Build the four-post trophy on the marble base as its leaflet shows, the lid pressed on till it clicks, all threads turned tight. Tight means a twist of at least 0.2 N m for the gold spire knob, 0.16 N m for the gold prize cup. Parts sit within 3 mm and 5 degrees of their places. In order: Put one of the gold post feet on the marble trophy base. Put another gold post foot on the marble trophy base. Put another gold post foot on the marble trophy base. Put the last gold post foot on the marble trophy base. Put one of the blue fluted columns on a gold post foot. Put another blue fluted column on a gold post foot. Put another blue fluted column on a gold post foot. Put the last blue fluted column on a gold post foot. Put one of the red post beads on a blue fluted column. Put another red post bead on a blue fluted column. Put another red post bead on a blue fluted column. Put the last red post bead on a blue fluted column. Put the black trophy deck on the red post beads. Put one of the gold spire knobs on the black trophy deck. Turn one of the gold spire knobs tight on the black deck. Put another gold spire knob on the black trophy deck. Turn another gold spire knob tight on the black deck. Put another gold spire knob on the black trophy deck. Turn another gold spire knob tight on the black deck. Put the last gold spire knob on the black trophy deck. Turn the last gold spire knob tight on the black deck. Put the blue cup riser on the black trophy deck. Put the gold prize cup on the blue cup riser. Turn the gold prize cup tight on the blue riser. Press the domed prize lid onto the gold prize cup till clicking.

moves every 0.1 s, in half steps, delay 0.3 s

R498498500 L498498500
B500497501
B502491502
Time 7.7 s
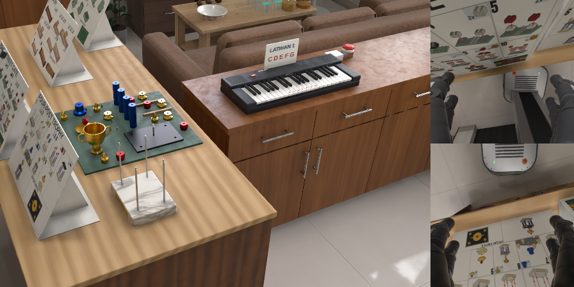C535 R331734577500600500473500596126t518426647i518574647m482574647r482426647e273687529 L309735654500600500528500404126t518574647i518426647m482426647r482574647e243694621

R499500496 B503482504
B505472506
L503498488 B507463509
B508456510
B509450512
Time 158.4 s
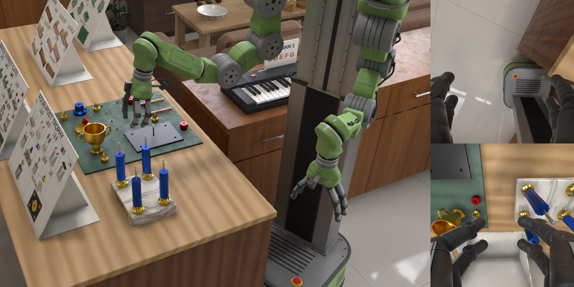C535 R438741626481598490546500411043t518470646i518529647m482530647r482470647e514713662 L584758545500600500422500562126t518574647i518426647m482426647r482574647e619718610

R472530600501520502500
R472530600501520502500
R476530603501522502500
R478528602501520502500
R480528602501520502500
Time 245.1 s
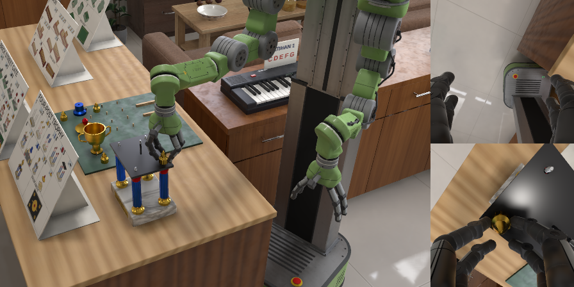C535 R469742577500600499405500531022t518480647i518518647m482515646r482485645e516686639 L584758545500600500422500562126t518574647i518426647m482426647r482574647e619718610

R511498496500572500500m500493497r500507497
R514498491500604500500
R513498489500616500500
R509498486500618500500
R506498483500616500500
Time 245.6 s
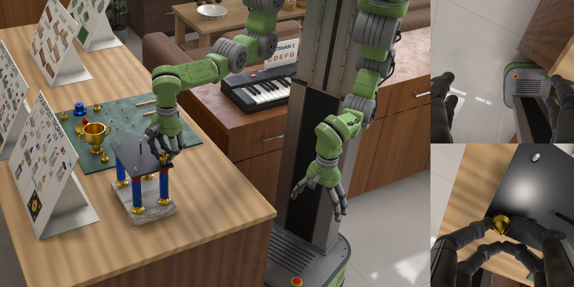C535 R471742576499600499429500571020t518481646i518517646m482506642r482494642e517689638 L584758545500600500422500562126t518574647i518426647m482426647r482574647e619718610

R502498482500616502500
R498498483500616502500
R493498484500616500500
R489498485498616500500
R486498489498616501500
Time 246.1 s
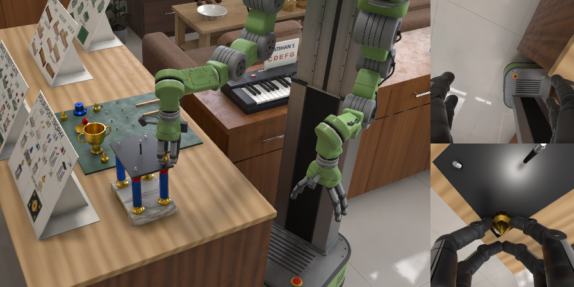C535 R472742571499600501532500595020t518482646i518518646m482506642r482494642e516694634 L584758545500600500422500562126t518574647i518426647m482426647r482574647e619718610

R485498492500616502500
R482498496500616500500
R482498500500616500500
R481498504500616500500
R482498506500614500500
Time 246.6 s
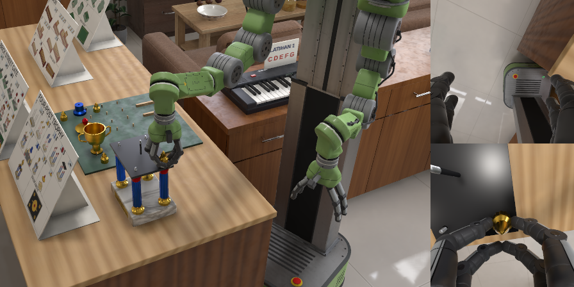C535 R469742568500600501599500513020t518482646i518518646m482506642r482494642e512697629 L584758545500600500422500562126t518574647i518426647m482426647r482574647e619718610

R485498511500614502500
R486498515500616502500
R490498518500616500500
R494498519500616500500
R497498520500616500500e500510510
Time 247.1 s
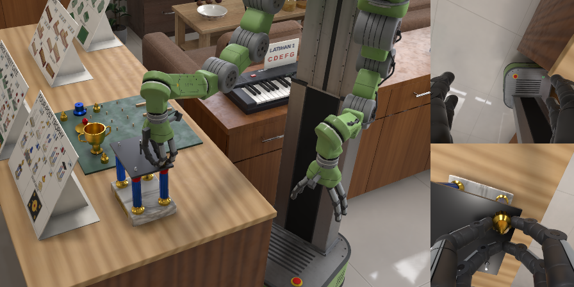C535 R464742570501600501557500418020t518482646i518518646m482506642r482494642e509701629 L584758545500600500422500562126t518574647i518426647m482426647r482574647e619718610

R501498521500616500500
R506498520500616500500
R508498518500616500500
R513498515500616500500
R516498512500616500500
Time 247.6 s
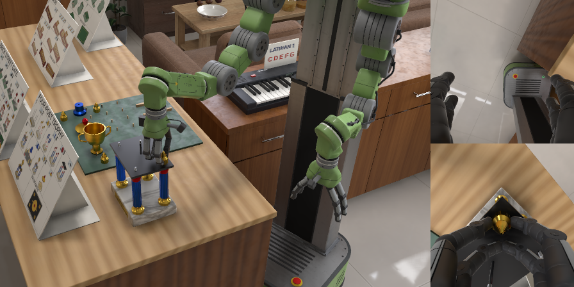C535 R464742575501600499452500412020t518481646i518517646m482506642r482494642e509706632 L584759545500600500422500562126t518574647i518426647m482426647r482574647e619718610

R517498508500616498500
R518498504500616498500
R516498502500590500500
R508498502500544500500
hold
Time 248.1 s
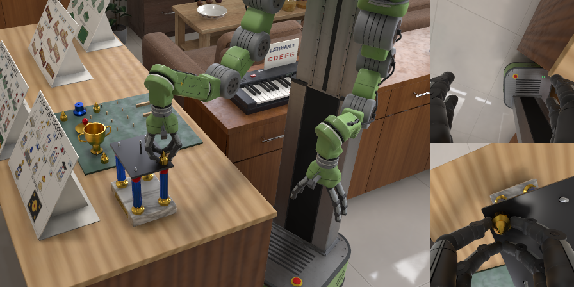C535 R468742577500600499400500504020t518481646i518517646m482506642r482494642e512708635 L584758545500600500422500562126t518574647i518426647m482426647r482574647e619718610

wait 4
Rt500507498i500489497m500496499r500504499
Rt500501500i500499500m500499500r500501500
Rt500499500i500501500m500501500r500499500
Rt500499500i500501500m500502500r500498500
Rt500498500i500502500m500502500r500498500
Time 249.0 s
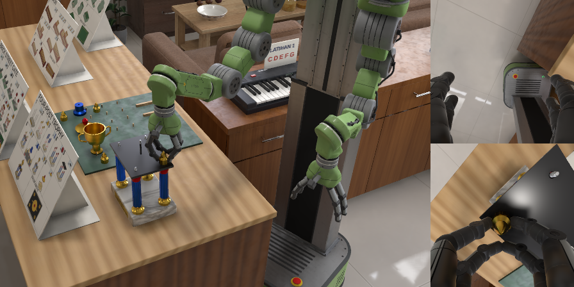C535 R469742577500600499403500523023t518480647i518519647m482506643r482493642e512708635 L584758545500600500422500562126t518574647i518426647m482426647r482574647e619718610

Rt500498500i500502500m500503500r500497500
Rt500495500i500505500m500511502r500491502
Rt500497500m500513503r500489503
Rt500499500i500503500m500512503r500489503
Rr500492502
R498498501500474500500m500504502
R489498502500428500500m500502501r500497501
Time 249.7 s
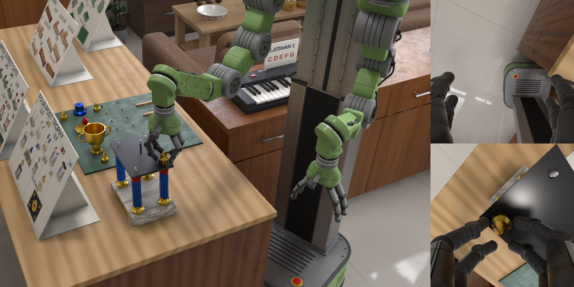C535 R469742577500600499403500523033t518475647i518524647m482519645r482481645e512708635 L584758545500600500422500562126t518574647i518426647m482426647r482574647e619718610

R485498501500396500500
R484498498500384500500m500501500
R485498494500384500500
R488498491498384500500
R491498488498384500500
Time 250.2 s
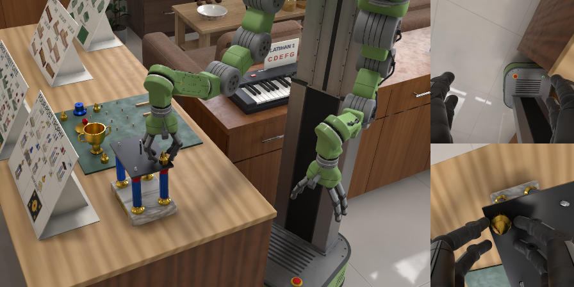C535 R466742577501600499411501455033t518476647i518524647m482523647r482477646e511705634 L584758545500600500422500562126t518574647i518426647m482426647r482574647e619718610

R495498485500384502500
R500498484500384502500
R502498484500384500500
R506498485500386500500
R509498486498386500500
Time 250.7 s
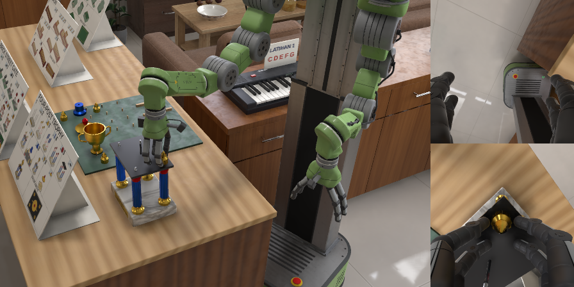C535 R463742573501600500501500400033t518476647i518524647m482524647r482476646e509699631 L584758545500600500422500562126t518574647i518426647m482426647r482574647e619718610

R513498489498384500500
R516498491500384500500
R517498496500384500500
R518500500500384500500
R520500503500384500500
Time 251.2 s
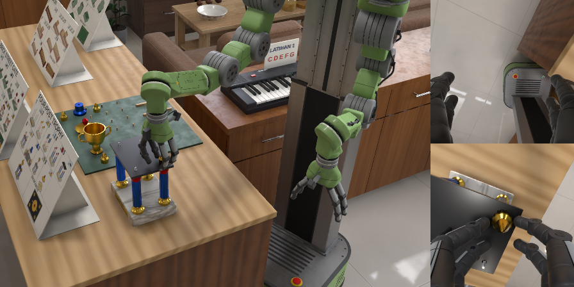C535 R466742568501600501590500456033t518476647i518524647m482524647r482476646e510694629 L584758545500600500422500562126t518574647i518426647m482426647r482574647e619718610

R519498506500384500500
R518498510498384500500
R515498514500386500500
R513498515500384500500
R508498518500384500500
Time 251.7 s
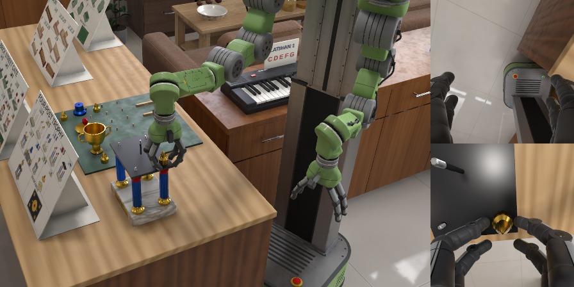C535 R471742569499600501580500560033t518476647i518524647m482524647r482476646e514691632 L584758545500600500422500562126t518574647i518426647m482426647r482574647e619718610

R504500519500386500500
R502500519500384500500
R495498519500384500500
R494498519500384500500
R490498516500384500500t500502499i500498499m500498499
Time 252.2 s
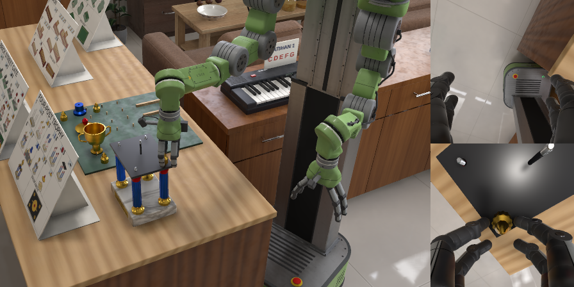C535 R472742573499600500482500598033t518476647i518524647m482524647r482476646e517688637 L584758545500600500422500562126t518574647i518426647m482426647r482574647e619718610

R487498513500384500500t500506499i500492498m500493498r500506499e493496504
R488498509500410500500t500503500i500497500m500498500r500502500e492502500
R495500505500458500500t500504500i500496500m500496500r500504500
R500498502500490500500t500499500i500497501m500497501r500504501
hold
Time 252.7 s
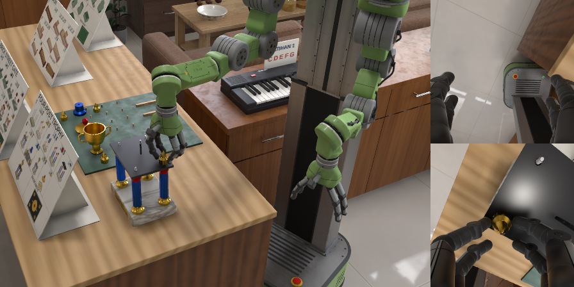C535 R469742577500600499406500535024t518479646i518519646m482520646r482479646e516686639 L584758545500600500422500562126t518574647i518426647m482426647r482574647e619718610

Rt500502499i500498499m500498499r500502499
Rt500509497i500490496m500492496r500508496
Rt500514496i500483493m500485494r500515494
Rt500514495i500481492m500484493r500516493
R506498499500526500500t500514495i500481492
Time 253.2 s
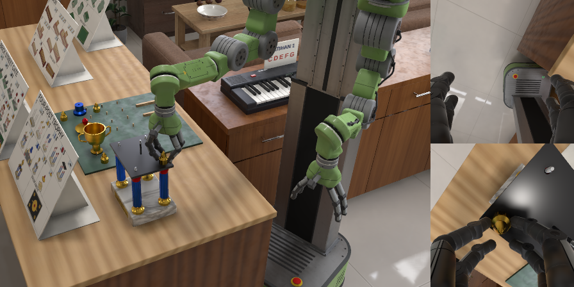C535 R469742577500600499405500531022t518480646i518518646m482516645r482484645e516686639 L584758545500600500422500562126t518574647i518426647m482426647r482574647e619718610

R511498496500574500500i500480492m500493497r500507497
R514498493500606500500m500494498r500506498
R513498489500614500500
R509498486500616500500
R506498483500616500500
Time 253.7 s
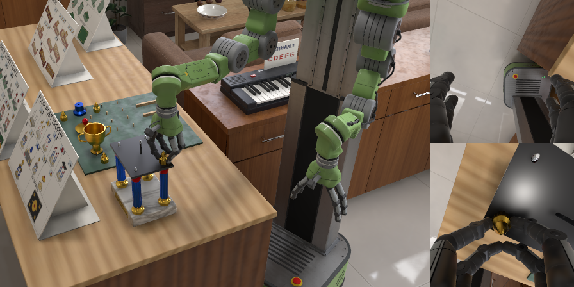C535 R471742576499600499430500571020t518481646i518517646m482506642r482494642e517688638 L584758545500600500422500562126t518574647i518426647m482426647r482574647e619718610

R502498482500616502500
R498498483500616502500
R493498484500616500500
R491498486500616500500
R486498489500616500500
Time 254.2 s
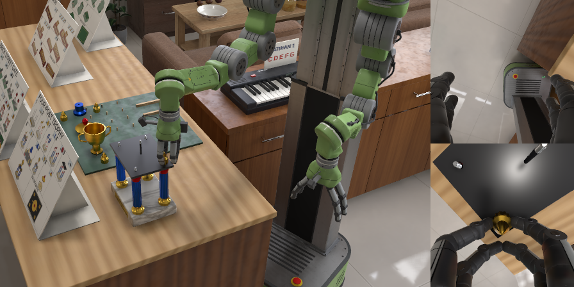C535 R472742571499600501532500595020t518482646i518518646m482506642r482494642e516693634 L584758545500600500422500562126t518574647i518426647m482426647r482574647e619718610

R485498492500616502500
R482498496500616502500
R482498500498616500500
R481498504498616500500
R482498506500616502500
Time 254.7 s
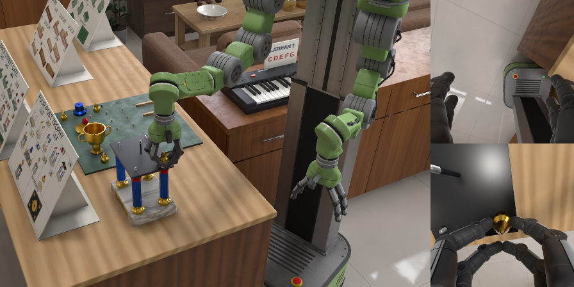C535 R469742568500600502599500514020t518482646i518518646m482506642r482494642e512696629 L584758545500600500422500562126t518574647i518426647m482426647r482574647e619718610

R485498511501616502500
R486498515500616500500
R490498516500616500500
R494498519500616500500
R497498520500616500500e498514510
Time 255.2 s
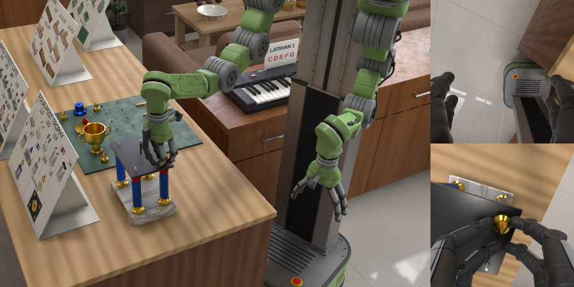C535 R464742570501600501556500417020t518482646i518518646m482506642r482494642e509700629 L584758545500600500422500562126t518574647i518426647m482426647r482574647e619718610

R501500521500616500500e505504514 Le499502498
R506500520500616500500
R508498518500616500500
R513498515500616500500
R516500512500616500500
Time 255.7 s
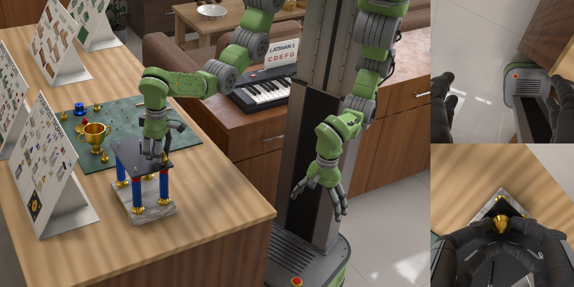C535 R464742575501600499451500413020t518481646i518517646m482506642r482494642e509704632 L584758545500600500422500562126t518574647i518426647m482426647r482574647e619718610

R517500508500616500500
R517498506500616500500
R516498504500590498500
R508498502500542498500
R502498500500510500500
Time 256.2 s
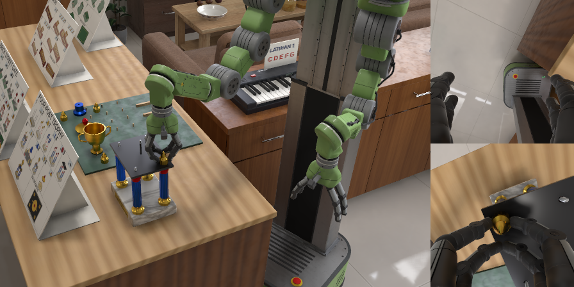C535 R468742577500600498400500505020t518481646i518517646m482506642r482494642e512709635 L584758545500600500422500562126t518574647i518426647m482426647r482574647e619718610

R501498502
hold
hold
Rt500507498i500490497m500497499r500503499
Rt499500500i500500501m500499500r500501500
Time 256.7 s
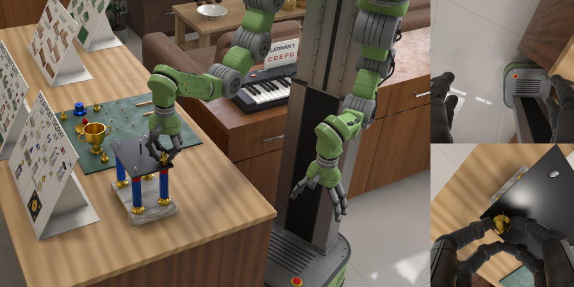C535 R469742577500600499403500523021t518481646i518517647m482506642r482494642e513709635 L584758545500600500422500562126t518574647i518426647m482426647r482574647e619718610

Rt500499500i500501500m500501500r500499500
Rt500499500i500501500m500502500r500498500
Rt500498500i500502500m500502500r500498500
Rt500497500i500502500m500503500r500497500
Rt500496499i500504499m500504500r500496500
Rt500498499m500508501r500492501
Rt501500500i500503500m500510503r500490503
Rm500510503r500490503
R497498503500474500500m500508503r500492503
R489498502500428500500
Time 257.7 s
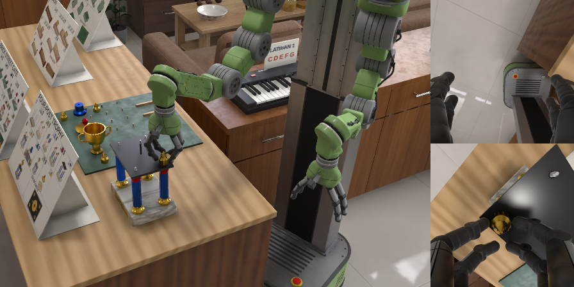C535 R469742577500600499403500523031t518476646i518523646m482515643r482485644e513709635 L584758545500600500422500562126t518574647i518426647m482426647r482574647e619718610

R484498500500396500500m500503501r500497501
R484498498500388500500
R487498495500388500500
R488498489498386500500
R491498488498386500500
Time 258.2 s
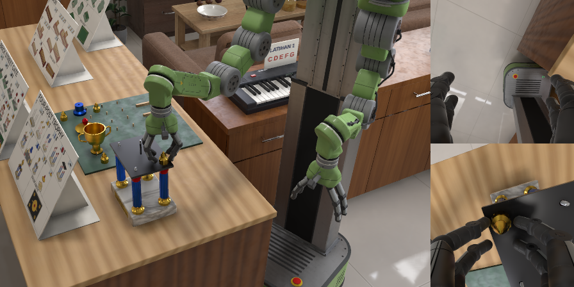C535 R466743577501600499410500456032t518476646i518524647m482523646r482477647e511705634 L584758545500600500422500562126t518574647i518426647m482426647r482574647e619718610

R495498486500386502500
R497498485500386502500
R502498484500386500500
R506498485500386500500
R509498486500386500500
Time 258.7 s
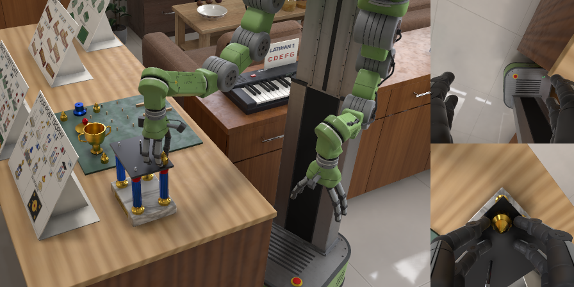C535 R463743573501600500497500400032t518476646i518524647m482523646r482477647e509700631 L584758545500600500422500562126t518574647i518426647m482426647r482574647e619718610

R513498489498386500500
R514498491498386500500
R516498493500388500500
R519498498500388500500
R520498503500386502500
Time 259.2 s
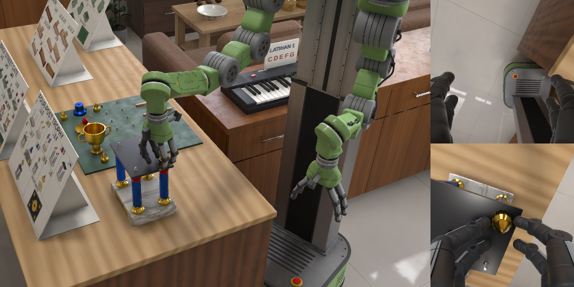C535 R466743569501600501588500452032t518476646i518524647m482523646r482477647e510695629 L584758545500600500422500562126t518574647i518426647m482426647r482574647e619718610

R519498505500386500500
R517498508500386500500
R514498511500386500500
R513500515500386500500
R510500517500386500500
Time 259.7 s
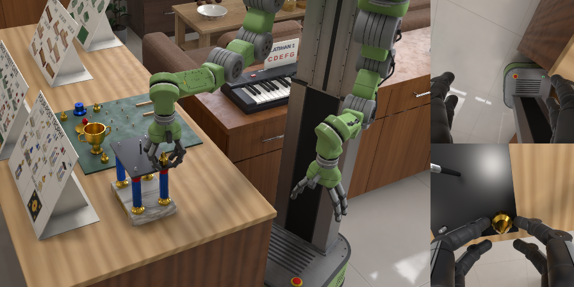C535 R470742569499600501584500555032t518476646i518524647m482523646r482477647e514692631 L584758545500600500422500562126t518574647i518426647m482426647r482574647e619718610

R508500520500386500500
R501498521500386500500
R497498520500386500500
R495498519500386500500
R492498517500386500500i500499500m500499500r500501500
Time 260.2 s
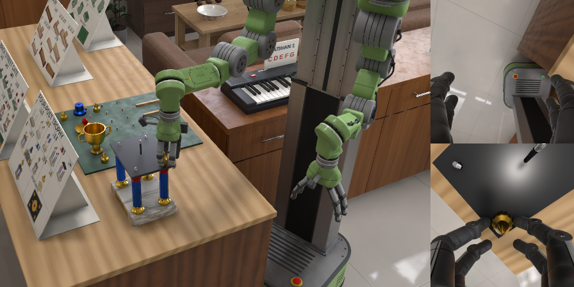C535 R472743573498600500490500599032t518476646i518524647m482523646r482477647e517689637 L584758545500600500422500562126t518574647i518426647m482426647r482574647e619718610

R489500514500386500500t500507498i500489497m500490497r500511497e493492503
R489500510500412500500t500502500i500498500m500498500r500502500
R495498505500458500500t500504500i500496500m500496500r500504500
Rt500498501i500502501m500499502r500502501
Rm500497501
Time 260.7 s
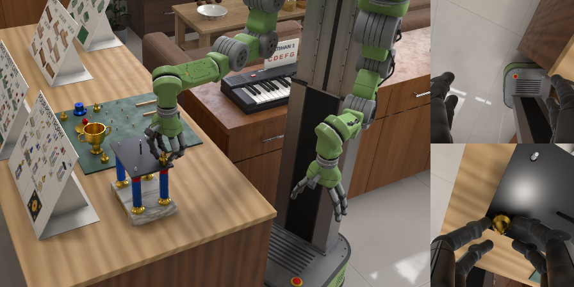C535 R470743577499600498410500544025t519479646i518519646m482518645r482482645e517686639 L584758545500600500422500562126t518574647i518426647m482426647r482574647e619718610

Rm500496500r500504500
Rm500495500r500504500
Rm500495500r500504500
Rm500495500r500504500
Rm500495500r500504500
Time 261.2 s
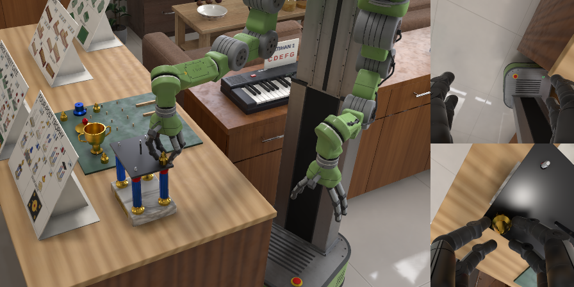C535 R470742577500600499408500540028t519477647i518521647m482515647r482485646e516686639 L584758545500600500422500562126t518574647i518426647m482426647r482574647e619718610

Rm500495500r500504500
Rm500495500r500505500
Rm500495500r500505500
Rm500496500r500505500
Rt500511497i500486495m500487493r500513494
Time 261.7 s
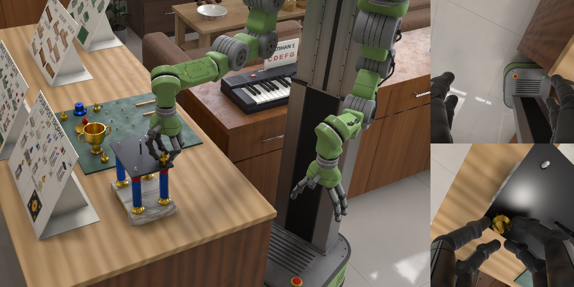C535 R470742577500600499409500540028t519477647i518521647m482508647r482491646e516686639 L584758545500600500422500562126t518574647i518426647m482426647r482574647e619718610

Rt500503500i500498500m500497500r500503500
Rt500501500m500497499r500502499
Rt500510497i500485495m500483492r500517492
Rt500521491i500471486m500469481r500530481
Rt500526487i500463479m500463473r500537473
Ri500465480r500536474
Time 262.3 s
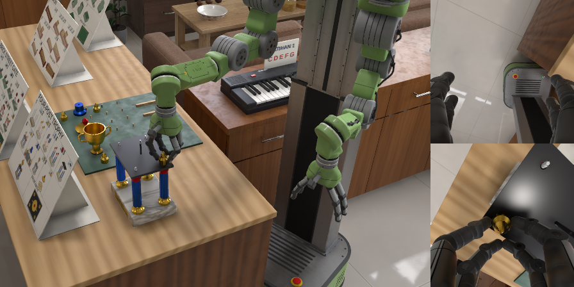C535 R470742577500600499409500540023t518480647i518519646m482506647r482494647e516686639 L584758545500600500422500562126t518574647i518426647m482426647r482574647e619718610

Rt500526487i500464480m500463473r500537474
hold
Rt500525488
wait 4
R501496502
hold
hold
R506496499500546500500
R514496495500592500500
R512496491500608500500
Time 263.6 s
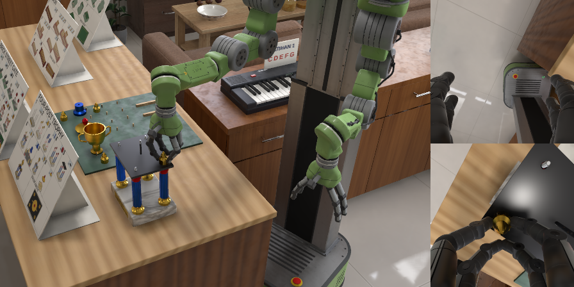C535 R470743577500600499408500540020t518482646i518517646m482504646r482495646e516686639 L584758545500600500422500562126t518574647i518426647m482426647r482574647e619718610

R511496488500608500500
R508496485500608500500
R504496484500608502500
R499496485500608502500
R497496485500608500500
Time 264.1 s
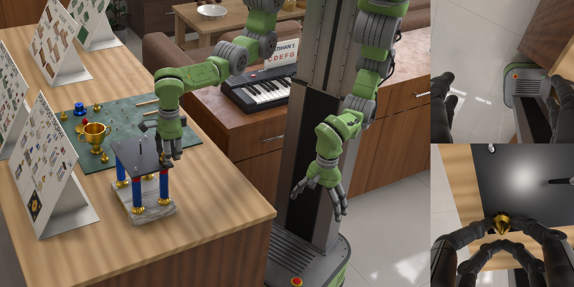C535 R472743574499600500481500598020t518482646i518517646m482504646r482495646e517690637 L584758545500600500422500562126t518574647i518426647m482426647r482574647e619718610

R493496486500608500500
R491496488500606502500
R488496491500606502500
R485496492500608502500
R484496496500608502500
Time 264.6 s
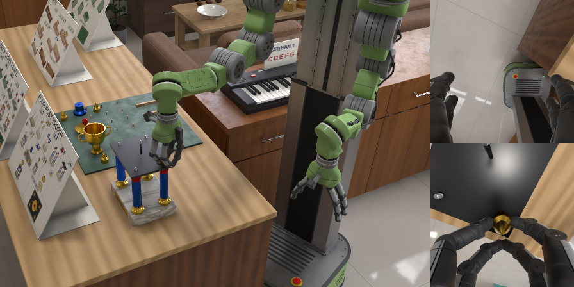C535 R471743570500600501574499567020t518482646i518518646m482504646r482495646e514694632 L584758545500600500422500562126t518574647i518426647m482426647r482574647e619718610

R484496500500608500500
R483496502500608500500
R484496507500606502500
R485496511500606502500
R487496513500608500500
